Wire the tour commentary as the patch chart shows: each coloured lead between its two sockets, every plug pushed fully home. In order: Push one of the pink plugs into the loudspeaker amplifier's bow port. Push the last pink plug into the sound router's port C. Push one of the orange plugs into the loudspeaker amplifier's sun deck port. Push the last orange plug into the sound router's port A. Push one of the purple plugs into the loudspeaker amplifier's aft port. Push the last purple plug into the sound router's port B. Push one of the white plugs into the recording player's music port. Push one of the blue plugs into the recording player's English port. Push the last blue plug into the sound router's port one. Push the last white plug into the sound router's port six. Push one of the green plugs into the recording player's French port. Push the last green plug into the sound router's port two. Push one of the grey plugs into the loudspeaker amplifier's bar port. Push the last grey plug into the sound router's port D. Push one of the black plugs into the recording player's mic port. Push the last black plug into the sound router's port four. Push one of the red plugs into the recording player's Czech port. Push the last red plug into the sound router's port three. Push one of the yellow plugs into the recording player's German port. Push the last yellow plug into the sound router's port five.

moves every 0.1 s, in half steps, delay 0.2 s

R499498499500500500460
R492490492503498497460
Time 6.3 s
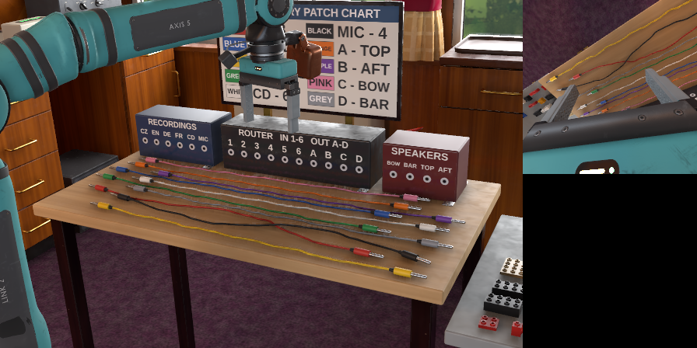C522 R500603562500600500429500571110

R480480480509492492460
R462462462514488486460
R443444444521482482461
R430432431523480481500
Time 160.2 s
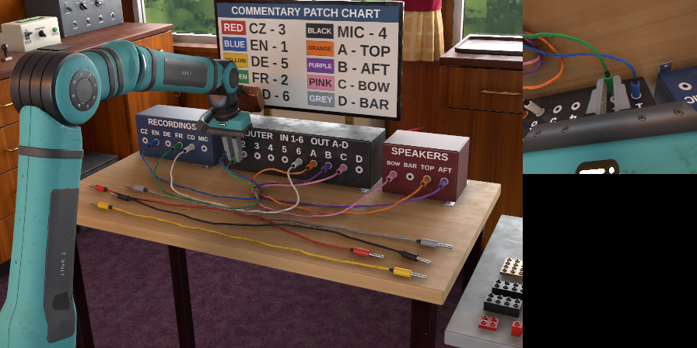C522 R476654658511597520412500547013

R514498522
R513498520
R514498522
R511498521
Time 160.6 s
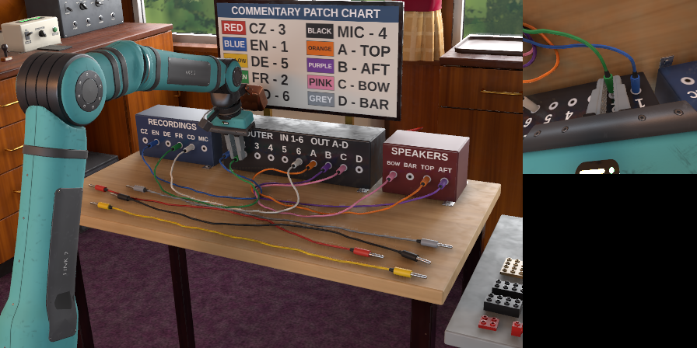C522 R478654661510598519412500547013

R508498516
hold
hold
hold
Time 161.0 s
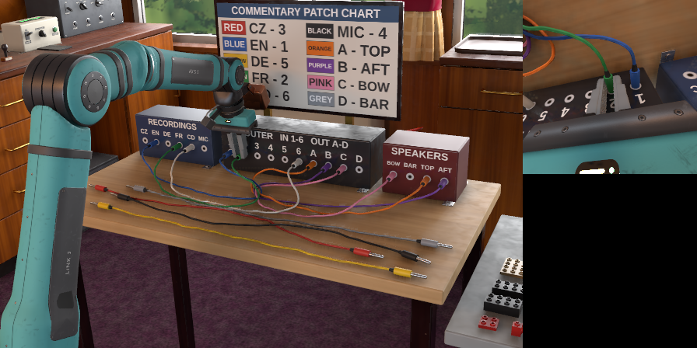C522 R479654664510598519412500547013

R504498503
R503498501504500498511
R502498499
hold
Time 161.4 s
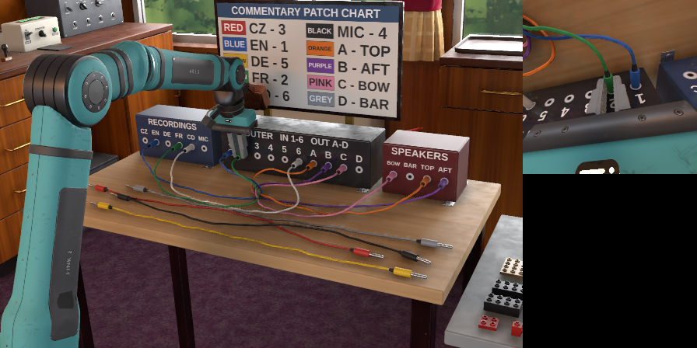C522 R479654664510598519412500547013

hold
R496492493
R491482482
R487466466502502499500
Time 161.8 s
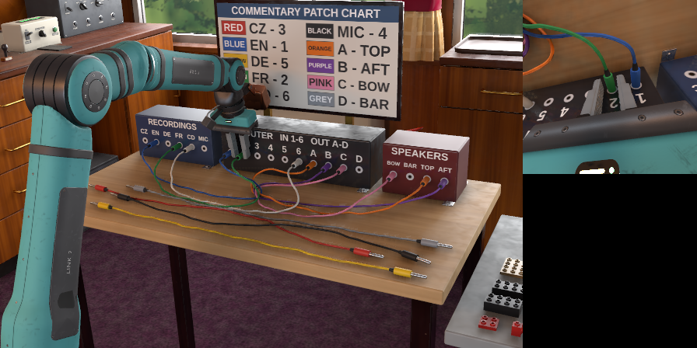C522 R479654664511597520412500547024

R492446434502510499500
R506436404500520500500
R535444385500530500500
R564460380500538500500
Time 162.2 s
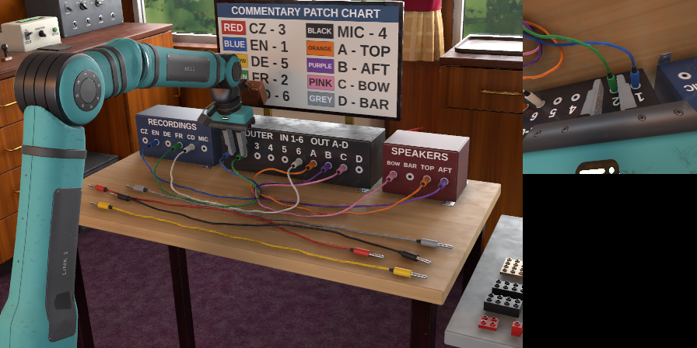C522 R478649659511597520413500549024

R589478382500542500500
R601488387500544500500
R608494389500544500500
R613496389499546499500
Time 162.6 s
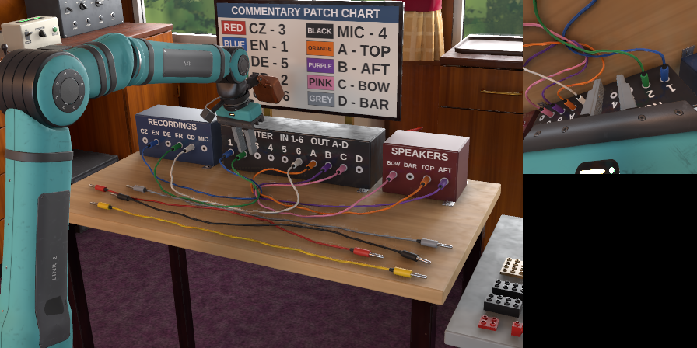C522 R487644641515597518423500564024

R613498390499546499500
R612498388499546499500
R613498388498546499500
R613498389498546499500
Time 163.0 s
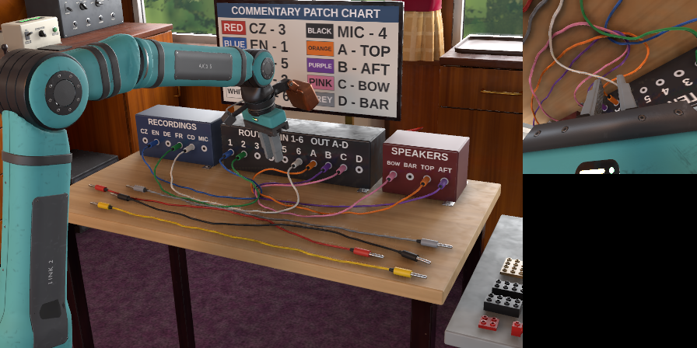C522 R504643625518597514441500581024

R612498388498546499500
R612498390498546499500
R612496388498546499500
R611496388498546499500
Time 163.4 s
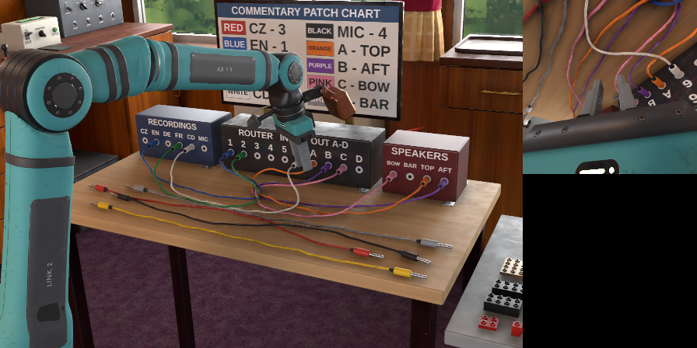C522 R520643609521597509462500592024

R613498389498546499500
R613498388499546498500
R612498389498546498500
R611500389500546498500
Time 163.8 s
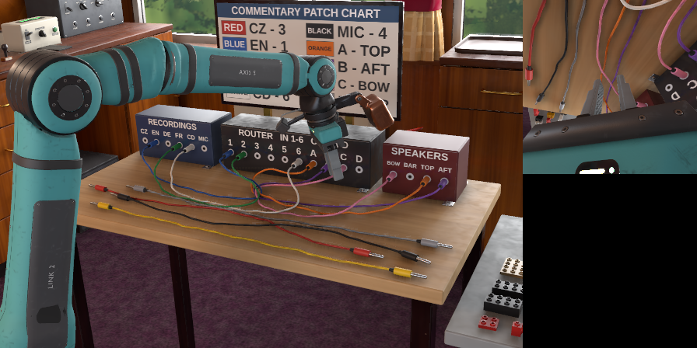C522 R537643592522597504485500599024

R609502389500546500500
R611504391500546500500
R610510390498546500500
R608516393498546498500
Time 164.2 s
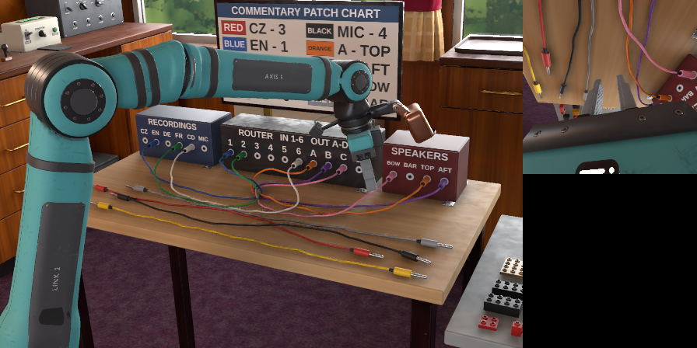C522 R554643576522597499509499600024

R596518402498546498500
R582520414498544499500
R564516435498540499500
R545512454497534499500
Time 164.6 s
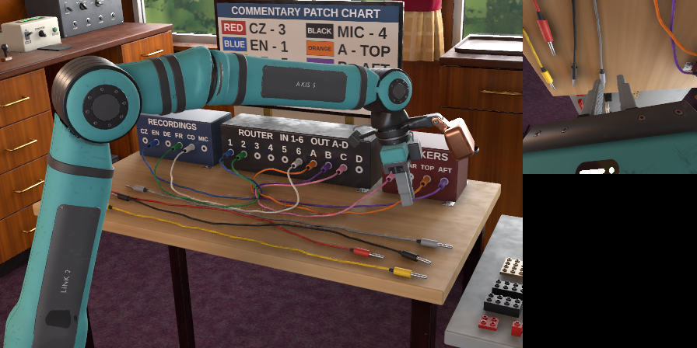C522 R571646559521597493535500594024

R526506474499522498500
R511502486
hold
R499498498500502500500
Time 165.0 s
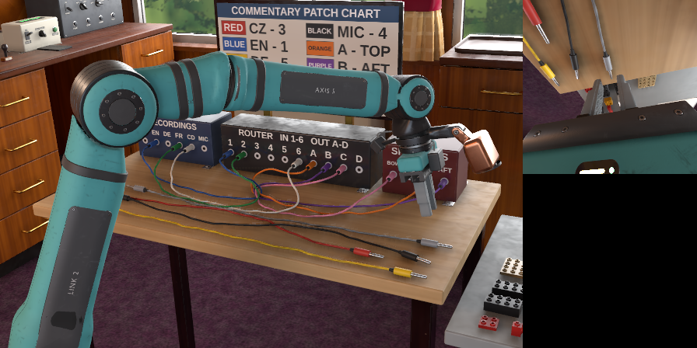C522 R577648553520597489548500588024

hold
hold
R497522499500500500497
R496546500
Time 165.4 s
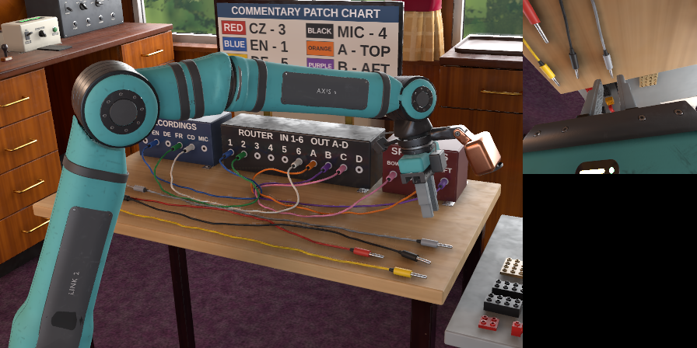C522 R577648552520597489549500587024

R496568500
R498574501
R497562499
R497548499500498500495
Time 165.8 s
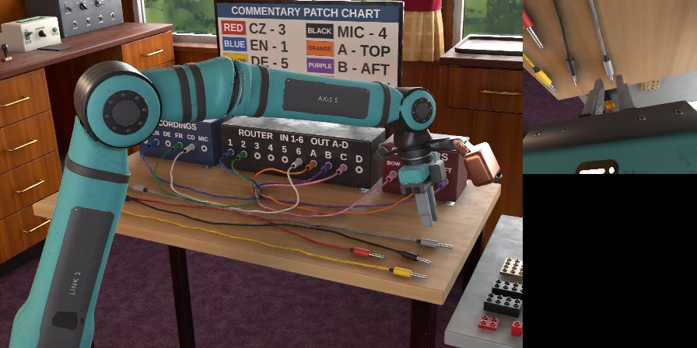C522 R577657552520597489549500587021

R497530499
R497520499
R498512501
R498508501
